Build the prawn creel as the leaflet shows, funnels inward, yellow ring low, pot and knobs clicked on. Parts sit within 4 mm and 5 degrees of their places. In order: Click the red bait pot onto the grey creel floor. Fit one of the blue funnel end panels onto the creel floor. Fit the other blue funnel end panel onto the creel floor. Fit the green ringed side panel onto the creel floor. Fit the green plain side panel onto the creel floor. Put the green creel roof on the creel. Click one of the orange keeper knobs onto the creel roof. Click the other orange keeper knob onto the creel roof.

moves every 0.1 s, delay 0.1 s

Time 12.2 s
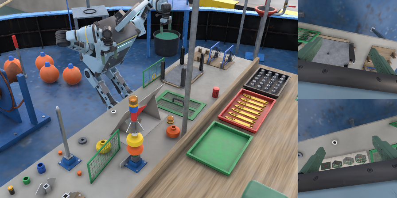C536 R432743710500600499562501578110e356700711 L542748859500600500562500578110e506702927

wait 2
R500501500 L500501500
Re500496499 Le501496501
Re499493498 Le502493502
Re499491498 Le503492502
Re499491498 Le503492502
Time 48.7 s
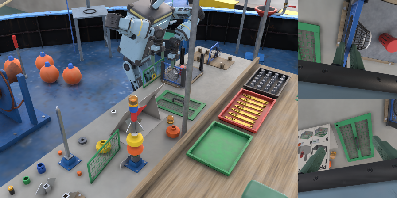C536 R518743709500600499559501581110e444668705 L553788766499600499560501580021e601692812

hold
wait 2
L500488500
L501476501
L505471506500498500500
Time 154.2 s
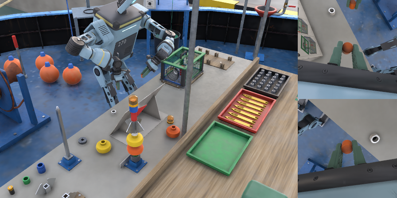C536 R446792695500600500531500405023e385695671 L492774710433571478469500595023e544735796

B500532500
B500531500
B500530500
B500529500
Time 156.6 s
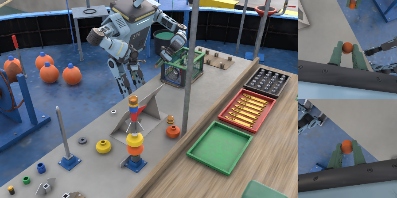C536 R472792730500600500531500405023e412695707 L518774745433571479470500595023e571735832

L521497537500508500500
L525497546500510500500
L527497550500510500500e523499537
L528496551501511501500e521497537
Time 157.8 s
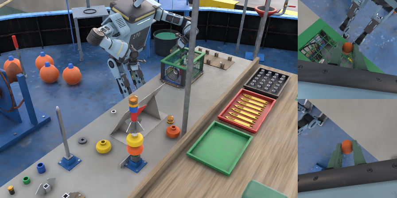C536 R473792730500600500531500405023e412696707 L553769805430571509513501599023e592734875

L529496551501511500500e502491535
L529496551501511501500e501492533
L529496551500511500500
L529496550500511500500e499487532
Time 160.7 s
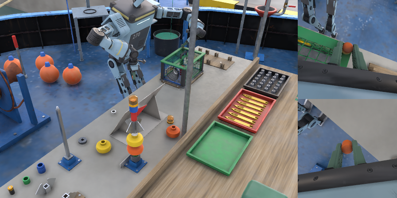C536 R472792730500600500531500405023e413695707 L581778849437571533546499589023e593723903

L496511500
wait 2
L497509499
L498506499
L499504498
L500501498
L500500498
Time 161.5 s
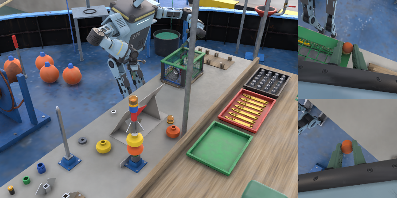C536 R473792730500600500531500405023e413695707 L581778849437570533546499589023e593723903

L500499498
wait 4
L501498497
hold
hold
hold
L500499498500500500517
L500500499
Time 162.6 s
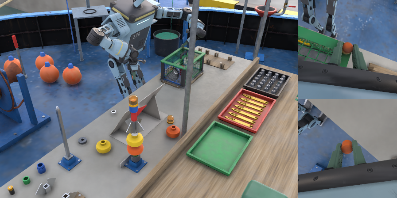C536 R473792730500600500531500405023e412695707 L581778849437571533546500589023e593723903

hold
L500501501
hold
hold
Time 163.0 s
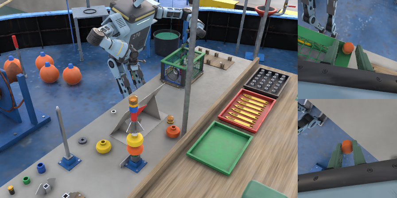C536 R473792730500600500531500405023e412695707 L581778849437571533546500589040e593723903

hold
hold
L500497500499500497500
L501495499497500493500
L502492499494500489500
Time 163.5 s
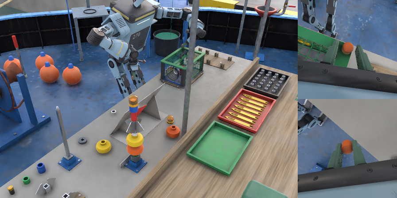C536 R473792730500600500531500405023e412695707 L581778849438572532546499589040e593723903

L503490498493500487500
L504488498493500486500
L504488498492500485500e496486516
L503488498492500485500
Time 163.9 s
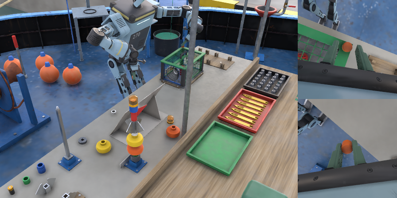C536 R473792730500600500531500405023e412695707 L582774849453584525546499589040e591719909

L503487498492500485500
L504487498492500485500
L504487498492500485500
L504487498493500485500
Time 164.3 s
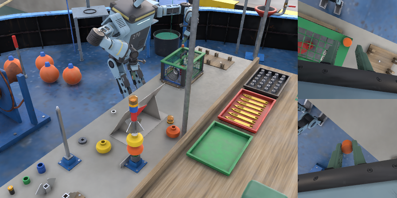C536 R473792730500600500531500405023e412696707 L584768848473595514546500589040e589714916

L504488498493500486500
L503494499494500488500
L502501499495500490500
L502510499496500494500
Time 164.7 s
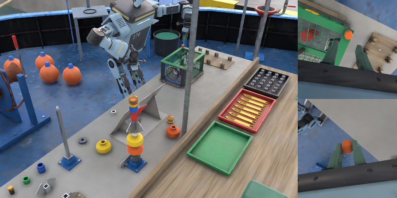C536 R473792730500600500531500405023e412696707 L585764847494600504546500589040e587712922

L501516500498500497500
L500512500
hold
hold
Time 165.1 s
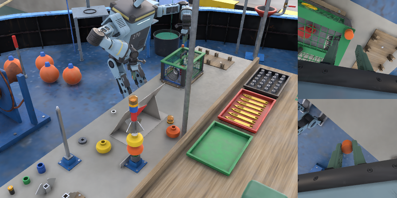C536 R473792730500600500531500405023e412696707 L586768847500600500546500589040e586714924

hold
B501502500
B502506500
B504511500
L501501501 B507517500
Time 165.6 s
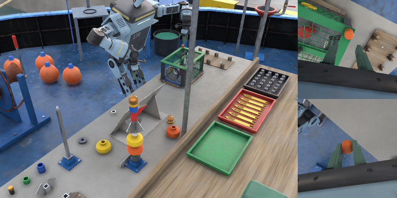C536 R473792730500600500531500405023e413696707 L586768847500600500546500589040e587714924

B509523500
B511527500
L501501501 B512531500
B513533499
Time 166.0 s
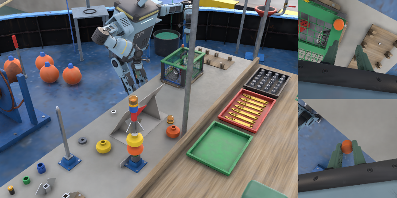C536 R482792735500600500531500405023e422696712 L595769852500600500546500589040e595714929

B514535499
B514536500
B514536500
B514534500
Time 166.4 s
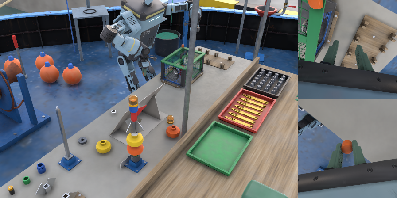C536 R495792744500600500531500405023e435696721 L609769861500600500546500589040e609714938

B513531500
B511528500
B509524499
B507519499
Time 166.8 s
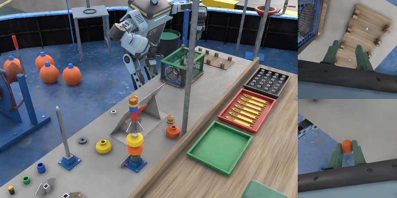C536 R508792751500600500531500405023e448696728 L622769868500600500546500589040e622714945

B506514500
B503508500
hold
hold
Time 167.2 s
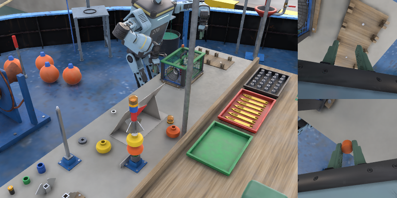C536 R514792755500600500530500405023e454696732 L628769872500600500546500589040e628714949

R509496499500504500500
R522491499500508500500
R534487500500512500500
R541484500500515500500
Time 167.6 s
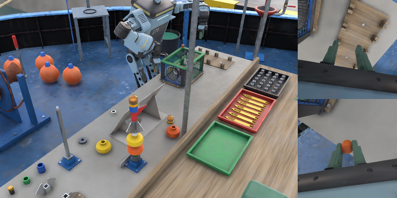C536 R518790755500600500525500403023e459693731 L627768872500600500546500589040e628714949

R545481500500517500500
R547480500500518500500
R548481499500518500500
R548481499500518500500
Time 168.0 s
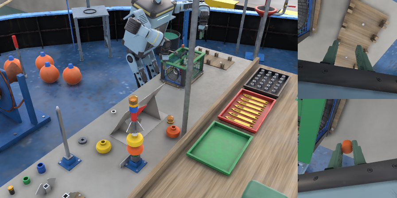C536 R537782754500600500500500400023e478685732 L627769872500600500546500589040e628714949

R547481499500518499500e533497506
R546481499500518499500e529504504
R544482499500517500500e527510502
R542483499500515500500e527507504
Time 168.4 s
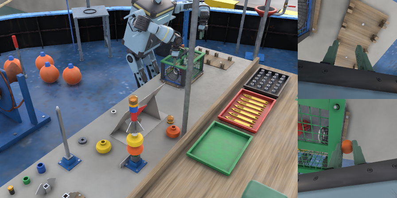C536 R557774753500600500473500404023e493683734 L627769872500600500546500589040e628714949

R534487499500512500500e522506504
R524490500500509500500e515507502 Le500502499
R511495500e506506500
R504497499500501499500e501501500
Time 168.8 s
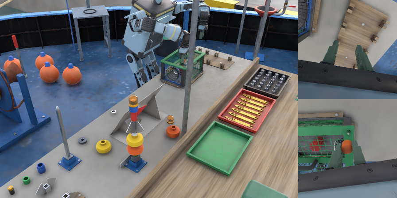C536 R572768752499600500456500410023e503686735 L627769872500600500546500589040e628714949

Re500500500
hold
R500501500
R500508497499500500500
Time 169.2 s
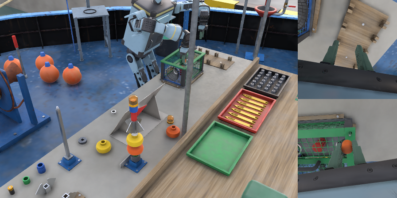C536 R573767752500600500455500411023e503686736 L627769872500600500546500589040e628714949

R500515494
R500518493499500500500
R500517495
R501513497e502509498
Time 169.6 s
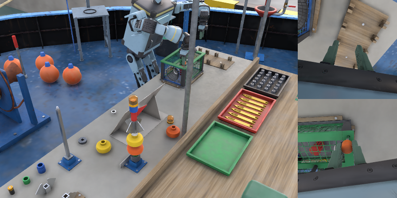C536 R573773750500600499455499411023e504689735 L627769872500600500546500589040e628714949

R500511499
R500509500
R500507500
R499506500
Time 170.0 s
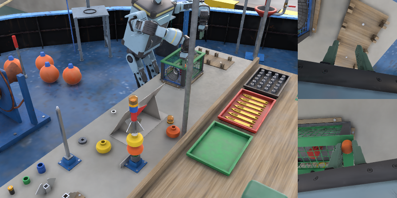C536 R573777749500600499455499411023e505691735 L627769872500600500546500589040e628714949

hold
hold
hold
R499506500
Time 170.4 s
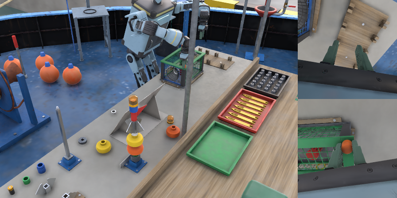C536 R573779749500600499455499411023e505692735 L627769872500600500546500589040e628714949

R499511500
R499513500
R498516500
R498517500
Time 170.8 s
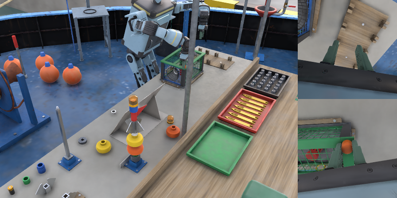C536 R573780750501600499455499411023e506693735 L627769872500600500546500589040e628714949

hold
hold
hold
R498513500
R498508500
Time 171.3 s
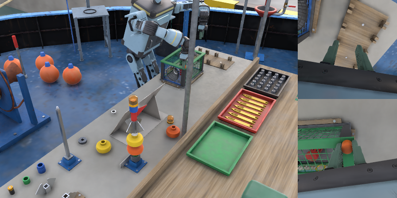C536 R573780749501600498455499411023e506692735 L627769872500600500546500589040e628714949

R498504500
R498501500
R498499500
R499498500
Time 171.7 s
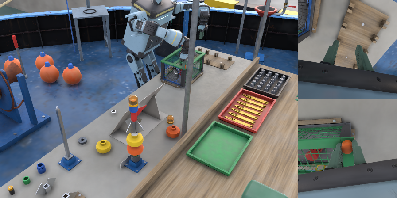C536 R573780749501600498455499411023e506692735 L627769872500600500546500589040e628714949

hold
hold
hold
R498499500500500500517
hold
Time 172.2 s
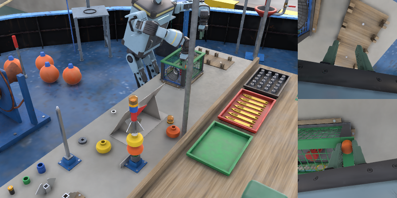C536 R573780749501600498455499411023e506692735 L627769872500600500546500589040e628714949

R499500500
hold
hold
hold
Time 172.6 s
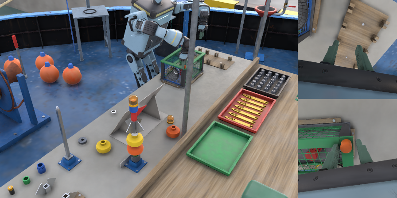C536 R573780749501600498455499411040e505692735 L627769872500600500546500589040e628714949

hold
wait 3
R501501501
hold
hold
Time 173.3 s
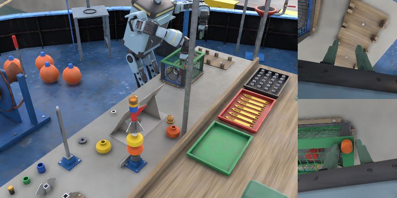C536 R573780750501600498455499411040e506692735 L627769872500600500546500589040e628714949

hold
R500490500e496498499
R500479501500500500505e493494499
R497469502
R492464504500500500518
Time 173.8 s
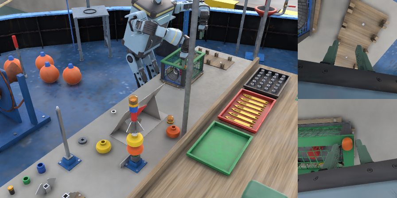C536 R573776750501600498455499411045e504691735 L627769872500600500546500589040e628714949

R485462508
R478464513500500500521
R474467515
R475470515500500501511e477487500
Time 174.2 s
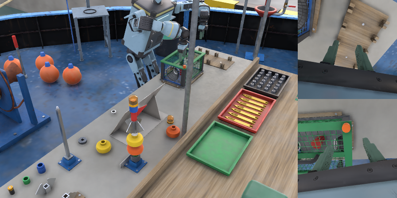C536 R567760754502600498455499411077e496682735 L627769872500600500546500589040e628714949

R481476511
R487483507
R493493504
hold
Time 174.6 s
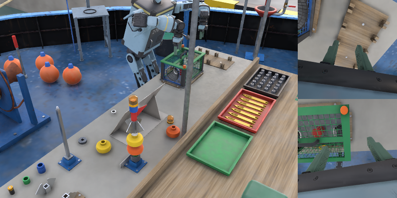C536 R559749759501600498455499411088e488677736 L627769872500600500546500589040e628714949

hold
R501500500
hold
hold
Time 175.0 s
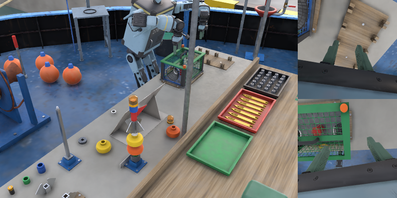C536 R558749759501600498455499411088e488677736 L627769872500600500546500589040e628714949

hold
hold
hold
hold
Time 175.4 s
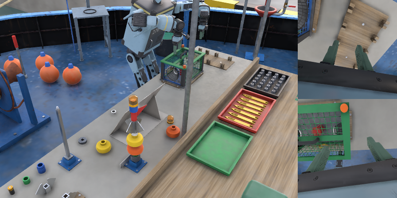C536 R558749759501600498455499411088e488677736 L627769872500600500546500589040e628714949

hold
hold
hold
hold
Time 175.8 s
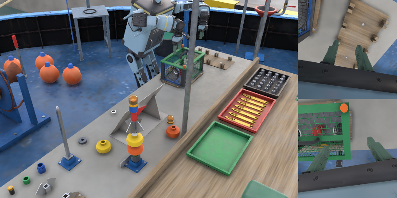C536 R558749759501600498455499411088e488677736 L627769872500600500546500589040e628714949

done
